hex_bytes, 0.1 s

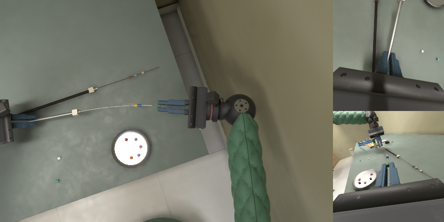R -7 823 79, -99 9 6, 6 1 100, 7. L -381 853 41, 48 87 8, 17 0 -98, 7. Camera 1677, 1 100 8, 100 -1 0

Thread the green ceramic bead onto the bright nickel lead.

800800800800800800F09800800800800800800FFF
